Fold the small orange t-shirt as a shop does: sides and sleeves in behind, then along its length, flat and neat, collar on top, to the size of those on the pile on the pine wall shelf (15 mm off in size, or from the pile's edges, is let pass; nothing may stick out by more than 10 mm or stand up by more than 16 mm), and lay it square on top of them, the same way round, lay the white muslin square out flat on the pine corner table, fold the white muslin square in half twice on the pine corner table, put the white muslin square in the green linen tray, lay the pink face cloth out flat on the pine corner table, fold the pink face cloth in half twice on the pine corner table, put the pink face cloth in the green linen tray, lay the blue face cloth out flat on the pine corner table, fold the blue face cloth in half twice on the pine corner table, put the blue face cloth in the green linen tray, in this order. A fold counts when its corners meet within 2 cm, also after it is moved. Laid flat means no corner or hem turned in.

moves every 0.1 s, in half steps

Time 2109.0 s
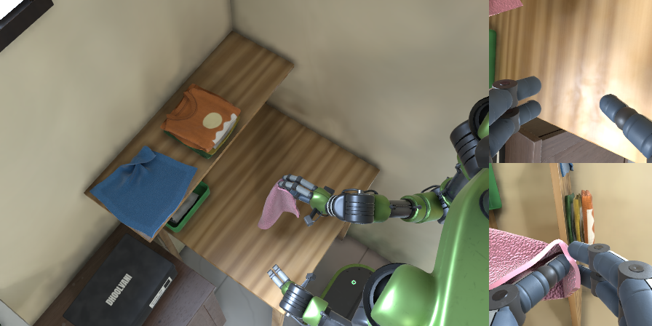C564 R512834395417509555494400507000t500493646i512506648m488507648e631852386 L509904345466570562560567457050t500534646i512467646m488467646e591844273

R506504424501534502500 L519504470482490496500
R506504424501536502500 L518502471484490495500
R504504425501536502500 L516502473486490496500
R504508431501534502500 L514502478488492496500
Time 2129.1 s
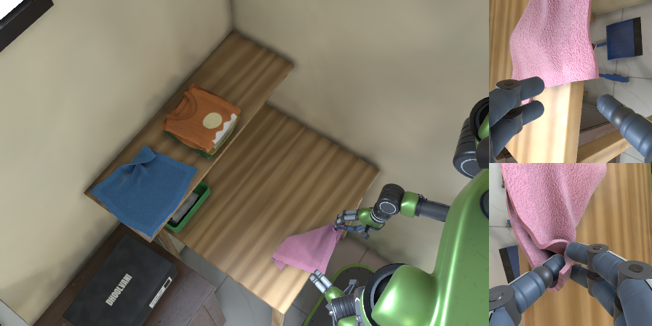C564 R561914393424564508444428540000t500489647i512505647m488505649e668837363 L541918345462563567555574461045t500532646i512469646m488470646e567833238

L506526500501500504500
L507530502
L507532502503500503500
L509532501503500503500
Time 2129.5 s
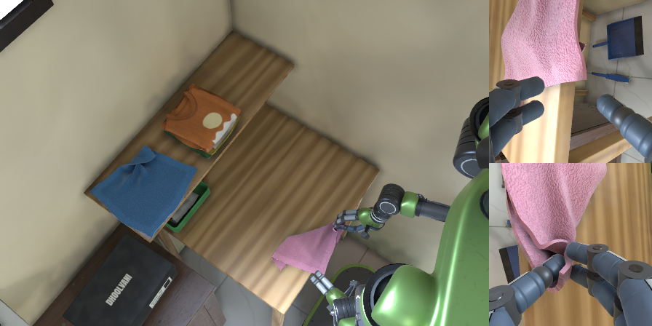C564 R561914393424564508444428540000t500489647i512505647m488505649e668837363 L542923345461562568553576462045t500532646i512469646m488470646e562834239

L508528506
L505520513
L500512525
L498506530
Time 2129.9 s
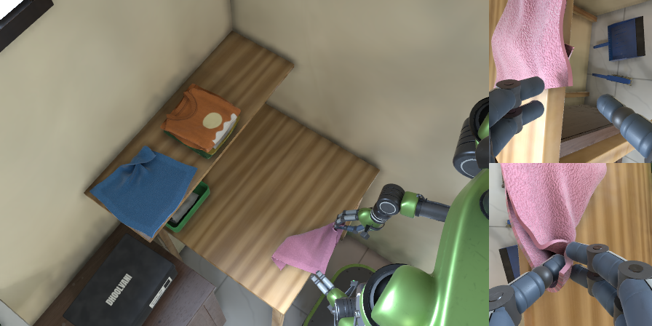C564 R561914393424564508444428540000t500489647i512505647m488505649e668837363 L543926346460561569552577463045t500532646i512469646m488470646e559836241

L496502531
L489500525
L484498520
L480498515
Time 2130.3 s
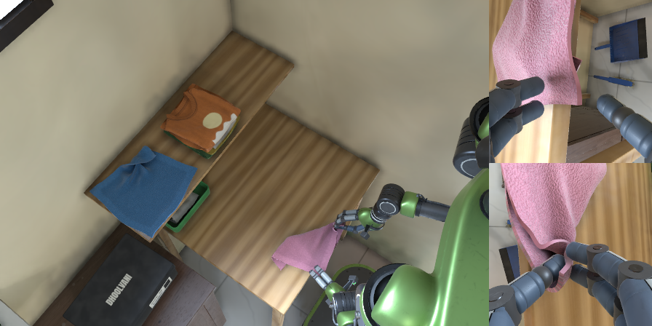C564 R561914393424564508444428540000t500489647i512505647m488505649e668837363 L542926351460561569552577463045t500532646i512469646m488470646e561838244

L483494512
L488486508
L494476506
L495472504
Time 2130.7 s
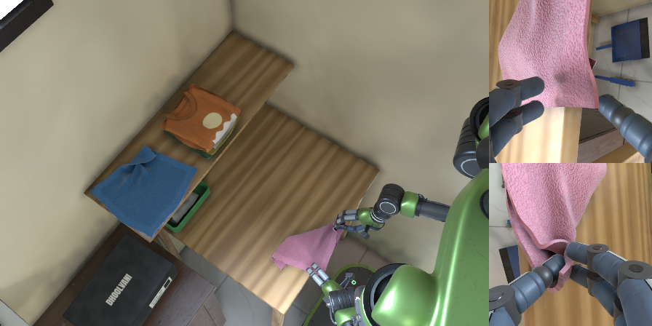C564 R561914393424564508444428540000t500489647i512505647m488505649e668837363 L539925353460561569552577463045t500532646i512469646m488470646e564839245

L497470503
L497470503
L499476503
L498484501
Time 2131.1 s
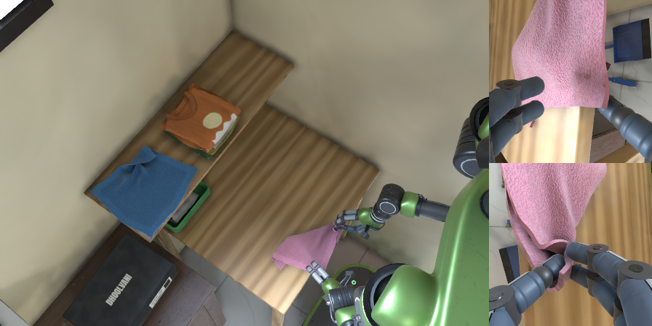C564 R561914393424564508444428540000t500489647i512505647m488505649e668837363 L539920353460561569553576463045t500532646i512469646m488470646e565838244

hold
hold
hold
hold
L502502499t500495500i500505500m500505500
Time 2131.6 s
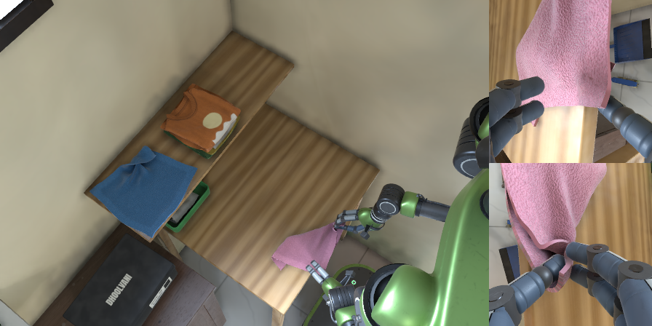C564 R561914393424564508444428540000t500489647i512505647m488505649e668837363 L539919353460561569552577463045t500532646i512469646m488470646e566838244

L504504499
L504506499t500495500
L504506499t500495500i500505500m500505500
L503506497t500495500i500505500m500505500
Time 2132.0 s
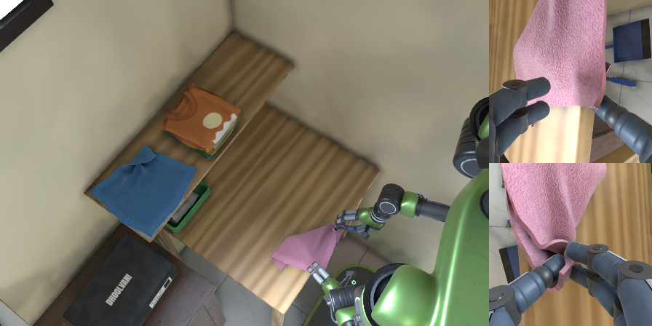C564 R561914393424564508444428540000t500489647i512505647m488505649e668837363 L539920353460561569552577463033t500526646i512475646m488475646e565838244

L505506496t500495500
L505506496t500495500i500505500m500505500
L506506498t500495500i500504500m500505500
L504506499t500495500i500504500
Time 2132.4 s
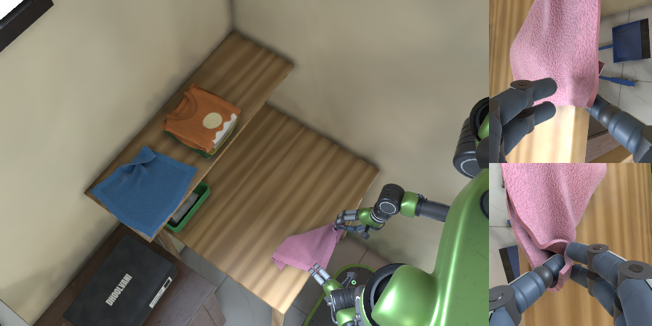C564 R561914393424564508444428540000t500489647i512505647m488505649e668837363 L540921352460561569552577463022t500520646i512480646m488481646e564838243

L504506499t500495500i500504500m500505500
L503506497t500495500i500504500m500505500
L505506496t500495500i500504500
L505506496t500495500i500504500m500505500
